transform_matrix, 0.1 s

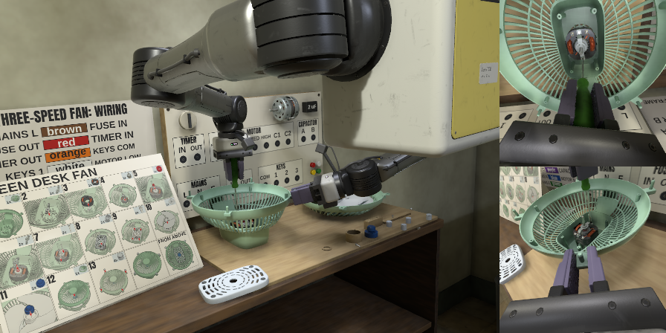R 435 -139 133, 74 62 -26, 64 -76 0, 16. L 576 -45 187, 0 0 -100, 39 92 -1, 19. Base. Camera -314 591 431, 77 -60 -20, -62 -78 -6
right matrix: 0.202 0.644 0.738 0.435 0.169 -0.765 0.622 -0.139 0.965 -0.001 -0.263 0.133; gripper: 0.016
left matrix: -0.920 0.391 -0.004 0.576 0.391 0.920 -0.004 -0.045 0.003 -0.005 -1.000 0.187; gripper: 0.019
base: 0.000 0.000 0.000

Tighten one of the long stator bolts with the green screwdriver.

right matrix: 0.201 0.645 0.737 0.435 0.169 -0.764 0.623 -0.139 0.965 -0.001 -0.263 0.133; gripper: 0.009
left matrix: -0.807 0.590 0.000 0.576 0.590 0.807 -0.002 -0.045 -0.001 -0.002 -1.000 0.187; gripper: 0.012
